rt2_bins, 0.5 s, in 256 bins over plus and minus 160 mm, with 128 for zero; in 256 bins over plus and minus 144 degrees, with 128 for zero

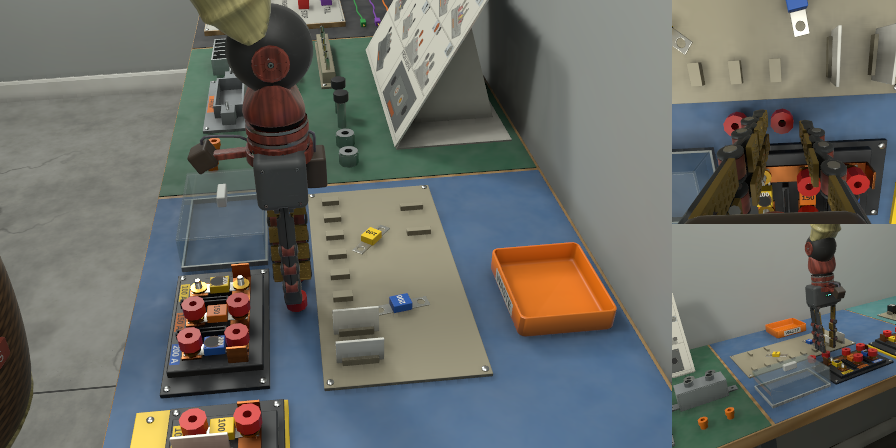R 526 127 50, 0 0 -100, 22 -98 0, 31. Camera 696 -511 583, -15 81 -57, 99 15 -4

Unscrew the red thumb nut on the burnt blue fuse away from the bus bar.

0 108 107 149 128 128 92 194
